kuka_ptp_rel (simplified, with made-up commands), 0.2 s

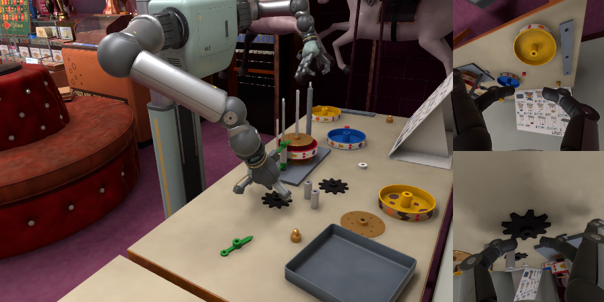R joints 94 62 -123 97 -38 19 -32, 527 -290 825, 11 48 -87, -93 35 7, 34, tips 0 -26 129, 23 98 133, 0 25 131, -23 101 131. L joints 96 115 -92 136 -64 7 -1, 362 412 982, 42 -28 -86, 44 90 -7, 41, tips 0 30 129, 23 -103 129, 0 -29 130, -23 -103 129. Torso joints 728. Base. Camera 942 -1075 1385, -54 73 -43, 82 57 -6

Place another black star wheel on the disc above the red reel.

R: PTP_REL {A1 -1.75, A2 -0.82, A3 0.00, A4 -1.02, A5 1.43, A6 -0.34, A7 -0.27}
R: GRIP(34.0)
L: GRIP(41.2)
